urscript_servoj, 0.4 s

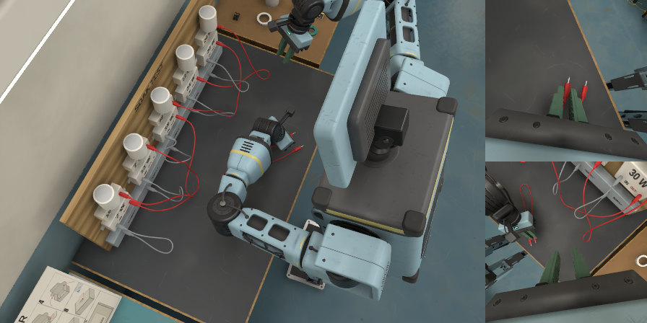R joints 121 76 -85 124 103 -86 -7, 403 -314 289, 15 23 -96, 83 -56 0, 24. L joints 92 1 -100 92 88 -54 -34, 307 -168 54, -26 -43 -86, -84 54 -1, 11. Torso joints 460. Base. Camera 219 489 1446, 13 -34 -93, -92 -39 1
servoj([2.1076, 1.3276, -1.4824, 2.1579, 1.8008, -1.4935, -0.1157]) # right
rq_move(199) # right
servoj([1.6021, 0.0094, -1.7465, 1.6125, 1.5278, -0.9468, -0.5999]) # left
rq_move(229) # left
set_torso([0.460])
set_base([0.000, 0.000, 0.0000])

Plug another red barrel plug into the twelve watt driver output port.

servoj([1.7614, 0.1554, -1.6838, 1.8493, 1.3985, -0.9481, -0.0762]) # left
rq_move(255) # left
